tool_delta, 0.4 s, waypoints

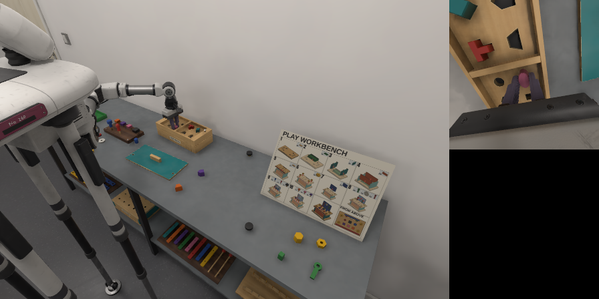R -304 746 1212, 0 100 0, -64 0 -77, 21. Base. Camera 1651, -2 61 80, 100 3 0

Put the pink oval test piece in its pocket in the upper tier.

R500500500500500500515
